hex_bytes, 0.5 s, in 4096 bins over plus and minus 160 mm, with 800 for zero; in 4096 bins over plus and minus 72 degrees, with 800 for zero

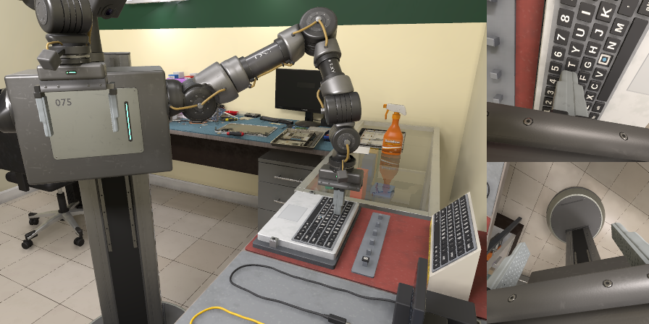R -315 165 674, 0 100 0, -97 0 -26, 110. L 263 457 889, 1 100 0, -89 1 46, 0. Base. Camera 1304, 0 33 94, 100 1 0

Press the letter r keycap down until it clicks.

800800800800800800000809807706800800800FF7800800800
